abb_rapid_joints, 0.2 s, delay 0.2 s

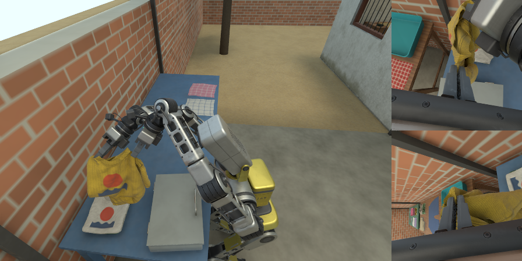R joints 136 13 -98 54 -69 59 72, 590 4 465, 73 47 -49, -4 -69 -73, 5. L joints 149 -2 -92 41 101 -109 26, 450 31 492, 61 13 -78, -16 -95 -28, 2. Torso joints 240. Base. Camera 298 552 1013, -10 -76 -65, -99 14 -1
T_ROB_R: MoveAbsJ [135.9,12.6,-97.6,53.9,-68.5,58.7,71.9], vmax, fine, tool0;
T_ROB_R: g_MoveTo 4.8;
T_ROB_L: MoveAbsJ [149.0,-2.4,-92.2,41.4,101.0,-108.7,26.3], vmax, fine, tool0;
T_ROB_L: g_MoveTo 2.5;
Set_torso [240.4];
Set_base [0.0,0.0,0.0];

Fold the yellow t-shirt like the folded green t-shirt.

T_ROB_R: MoveAbsJ [137.4,12.4,-98.4,54.8,-69.7,58.5,74.3], vmax, fine, tool0;
T_ROB_R: g_MoveTo 0.0;
T_ROB_L: MoveAbsJ [150.0,-1.4,-91.5,43.1,100.5,-107.7,27.1], vmax, fine, tool0;
T_ROB_L: g_MoveTo 3.0;
Set_base [-0.1,0.0,0.0];
